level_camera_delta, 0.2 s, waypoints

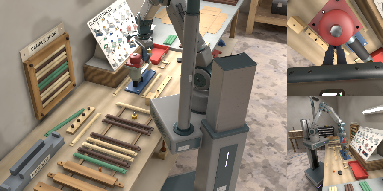R -3 988 1690, 0 100 0, -48 0 88, 7. Base. Camera 1179, 0 59 81, 100 1 0

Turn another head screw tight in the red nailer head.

R501499498500554500493 B500500500
